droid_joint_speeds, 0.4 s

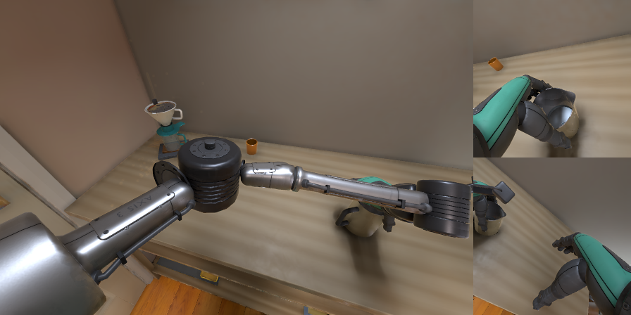R joints 54 132 -46 129 112 -43 8, 364 -432 232, 0 0 -100, 100 0 0, 96, tips 15 -12 123, 21 106 124, 4 106 125, -13 107 122, -28 104 102. L joints 88 -14 -93 75 39 -89 121, 482 -227 85, 15 -27 -95, -91 -42 -3, 94, tips 15 8 124, 21 -102 126, 4 -101 126, -13 -101 122, -28 -99 105. Torso joints 238. Base. Head 15 33. Camera 144 24 479, 73 23 -64, 26 -96 -4

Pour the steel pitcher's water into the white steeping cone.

[0.00, 0.00, 0.00, 0.00, 0.00, 0.00, 0.00, 0.00, 0.000, 0.000, 0.000, 0.000, 0.000, 0.000, 0.000, 0.000, 0.000, 0.000, 0.000, 0.000, 0.000, 0.000, 0.000, -0.01, 0.01, 0.00, 0.01, 0.00, 0.00, 0.00, 0.02, 0.000, 0.000, 0.000, 0.000, 0.000, 0.000, 0.000, 0.000, 0.000, 0.000, 0.000, 0.000, 0.000, 0.000, 0.000, 0.000, 0.000, 0.000, 0.000, 0.00, 0.00]
